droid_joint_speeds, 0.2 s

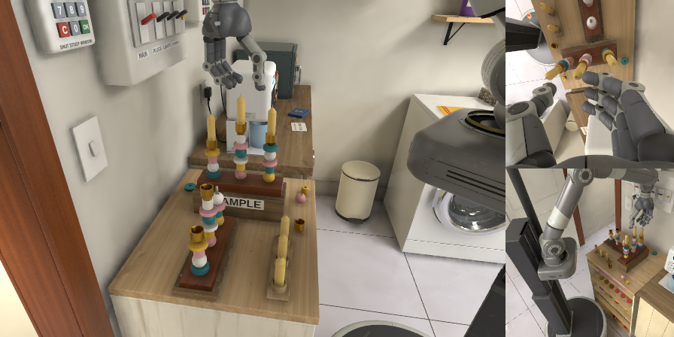R joints -24 30 1 85 -26 83 -24, 587 233 371, -7 -6 -100, 90 43 -8, 50, tips 0 -73 176, 30 -4 167, 0 0 171, -30 -3 167. Torso joints 892. Base. Camera -44 728 564, 65 -59 -48, -66 -75 2

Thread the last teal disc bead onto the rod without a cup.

[0.19, 0.33, -0.22, -0.23, 0.28, -0.05, 0.67, 0.67, 0.000, 0.000, 0.000, 0.000, 0.000, 0.000, 0.000, 0.000, 0.000, 0.000, 0.000, 0.000, 0.000, 0.000, 0.000, 0.00]
